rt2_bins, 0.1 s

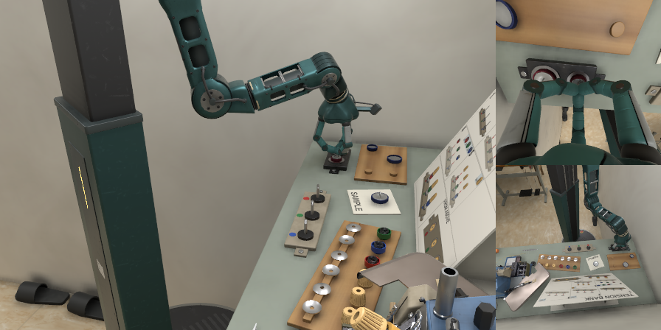R 437 -124 37, 0 0 -100, -97 -26 0, 0, tips 0 -8 137, 7 4 138, -7 4 138. Base. Camera -363 -938 534, 49 76 -42, 83 -56 -4

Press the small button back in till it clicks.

0 128 128 126 128 128 128 255 128 128 128 128 128 128 128 128 128 128 128 128
